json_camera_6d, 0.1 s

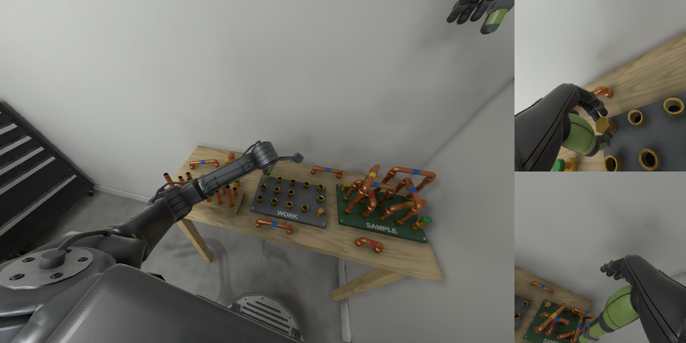R 341 -243 271, 0 68 73, 36 -69 63, 96, tips 15 -12 123, 21 106 124, 4 106 125, -13 107 122, -28 104 102. L 38 10 698, 0 67 74, -1 74 -67, 25, tips 15 -27 124, 24 -68 125, 6 -66 126, -10 -40 66, -21 -39 59. Base. Camera 558, 0 -68 -74
{"right": {"position": [0.341, -0.243, 0.271], "rotation": [-0.935, -0.260, 0.243, 0.356, -0.686, 0.634], "gripper": 0.096, "thumb": [0.015, -0.012, 0.123], "index": [0.021, 0.106, 0.124], "middle": [0.004, 0.106, 0.125], "ring": [-0.013, 0.107, 0.122], "little": [-0.028, 0.104, 0.102]}, "left": {"position": [0.038, 0.010, 0.698], "rotation": [1.000, 0.008, -0.008, -0.011, 0.738, -0.675], "gripper": 0.025, "thumb": [0.015, -0.027, 0.124], "index": [0.024, -0.068, 0.125], "middle": [0.006, -0.066, 0.126], "ring": [-0.010, -0.040, 0.066], "little": [-0.021, -0.039, 0.059]}, "base": [0.000, 0.000, 0.000]}

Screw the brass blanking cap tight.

{"right": {"position": [0.341, -0.243, 0.271], "rotation": [-0.935, -0.259, 0.244, 0.356, -0.686, 0.634], "gripper": 0.096, "thumb": [0.015, -0.012, 0.123], "index": [0.021, 0.106, 0.124], "middle": [0.004, 0.106, 0.125], "ring": [-0.013, 0.107, 0.122], "little": [-0.028, 0.104, 0.102]}, "left": {"position": [0.038, 0.010, 0.698], "rotation": [1.000, 0.008, -0.008, -0.011, 0.738, -0.675], "gripper": 0.021, "thumb": [0.015, -0.026, 0.124], "index": [0.024, -0.064, 0.126], "middle": [0.006, -0.063, 0.126], "ring": [-0.010, -0.040, 0.066], "little": [-0.021, -0.039, 0.059]}, "base": [0.000, 0.000, 0.000]}
